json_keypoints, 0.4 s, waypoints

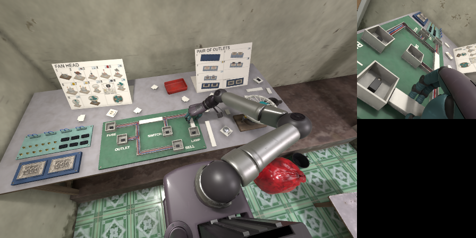R 464 -38 863, 1 21 -98, -3 98 21, 21, tips 14 26 124, 24 63 125, 6 63 126, -10 43 56, -22 41 51. Base. Camera 11 138 1609, 54 -11 -84, -20 -98 0
{"arm": {"points": [462.3, -62.9, 980.8, 464.4, -57.9, 859.2, 463.2, -17.7, 867.7], "thumb": [13.9, 26.4, 124.3], "index": [24.4, 62.5, 125.0], "middle": [6.0, 62.6, 125.5], "ring": [-9.8, 42.8, 56.0], "little": [-21.7, 41.4, 51.4]}, "base": [0.0, 0.0, 0.000]}

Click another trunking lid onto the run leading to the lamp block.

{"arm": {"points": [461.2, -42.1, 980.3, 463.2, -45.6, 859.6, 462.4, -19.0, 861.8], "thumb": [16.8, 48.4, 118.3], "index": [22.8, 52.9, 122.0], "middle": [5.4, 50.4, 120.3], "ring": [-9.9, 42.2, 56.2], "little": [-21.2, 41.1, 51.6]}, "base": [-0.4, 0.8, 0.000]}
